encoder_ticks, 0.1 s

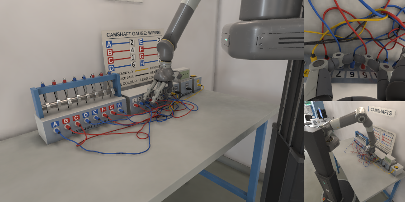R joints 73 65 27 100 -58 31 -81, 416 -396 901, 7 4 -100, 51 86 7, 0, tips 0 -14 158, 30 123 158, 0 8 160, -30 123 159. Torso joints 986. Base. Camera 226 648 1255, 23 -92 -33, -97 -23 -4
2874,2785,2360,3185,1388,2399,1131,0,0,-14,158,30,123,158,0,8,160,-30,123,159,986,0,0,2048

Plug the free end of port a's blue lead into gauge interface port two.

2875,2789,2366,3174,1391,2409,1118,0,0,-12,157,30,116,165,0,3,158,-30,115,165,986,0,0,2048
